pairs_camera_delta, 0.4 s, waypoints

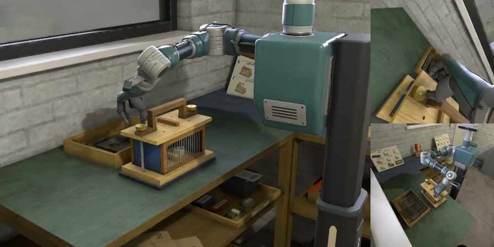R -155 -9 1394, 12 86 49, -82 -19 53, 40, tips 10 18 124, 23 73 126, 6 73 126, -10 40 66, -21 39 60. Base. Camera 1486, -1 -94 -33

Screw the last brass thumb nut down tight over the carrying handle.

position x=+13 y=+2 z=-4 rotation rx=+0.0 ry=+0.0 rz=-0.2 grip=+4 thumb thumb_x=+6 thumb_y=-2 thumb_z=+0 index index_x=+0 index_y=+0 index_z=+0 middle middle_x=+0 middle_y=+0 middle_z=+0 ring ring_x=+0 ring_y=+0 ring_z=+0 little little_x=+0 little_y=+0 little_z=+0 | base forward=+0 left=+0 turn_left=+0.0
